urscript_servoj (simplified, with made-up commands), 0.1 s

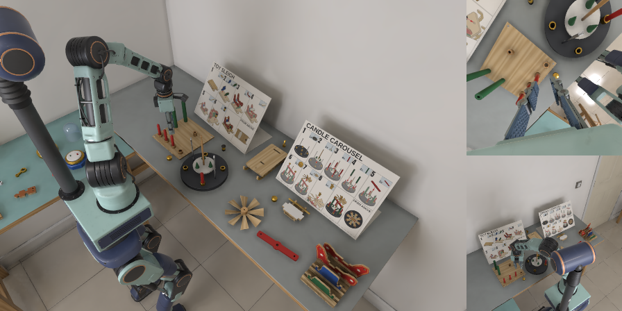R joints -58 25 -34 114 18 47 49, 406 213 164, 0 -1 -100, -56 -83 1, 32. Torso joints 391. Base. Camera -142 -784 1148, 47 50 -73, 73 -68 0
servoj([-1.0090, 0.4349, -0.5859, 1.9845, 0.3087, 0.8196, 0.8502])
rq_move(197)
set_torso([0.391])
set_base([0.000, 0.000, 0.0000])

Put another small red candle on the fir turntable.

servoj([-1.0165, 0.5222, -0.5670, 1.9359, 0.3759, 0.7900, 0.9540])
